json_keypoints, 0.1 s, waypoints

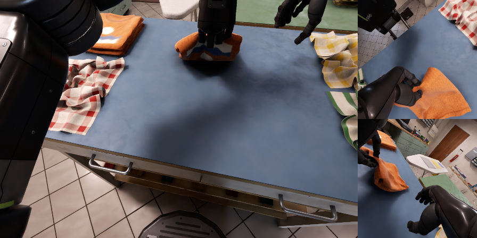R 638 -202 990, 8 4 -100, 87 49 9, 59, tips 15 10 124, 21 84 125, 3 84 125, -13 85 122, -28 87 109. L 599 11 989, 54 1 -84, 84 1 54, 1, tips 16 -41 123, 21 -57 125, 4 -57 125, -13 -52 122, -28 -54 109. Base. Head 9 46. Camera 163 10 1238, 55 11 -83, 15 -99 -3
{"right": {"points": [628.4, -207.7, 1109.7, 603.3, -221.9, 986.7, 671.9, -182.8, 993.7], "thumb": [15.3, 9.8, 123.9], "index": [21.2, 84.4, 125.2], "middle": [3.5, 83.7, 125.1], "ring": [-12.9, 85.1, 121.9], "little": [-27.9, 86.6, 109.5]}, "left": {"points": [533.7, 9.7, 1089.4, 607.3, 11.0, 994.1, 590.1, 10.8, 983.0], "thumb": [15.6, -41.2, 122.7], "index": [21.0, -56.8, 125.3], "middle": [3.5, -56.7, 124.6], "ring": [-12.9, -52.5, 122.0], "little": [-27.6, -54.5, 109.4]}, "base": [0.0, 0.0, 0.000], "head": [0.151, 0.798]}

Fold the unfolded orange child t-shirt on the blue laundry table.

{"right": {"points": [628.2, -207.3, 1157.7, 603.3, -221.5, 1034.6, 671.8, -182.5, 1041.7], "thumb": [15.5, 9.6, 123.9], "index": [21.1, 83.8, 125.2], "middle": [3.5, 83.9, 125.2], "ring": [-12.8, 85.3, 121.9]}, "left": {"points": [533.3, 9.7, 1137.1, 606.9, 10.9, 1041.8, 589.7, 10.7, 1030.7], "thumb": [16.7, -50.8, 119.6], "index": [20.7, -49.4, 122.7], "middle": [3.7, -54.1, 123.5], "ring": [-12.8, -52.1, 121.9]}, "base": [-0.3, 0.0, 0.000], "head": [0.148, 0.798]}
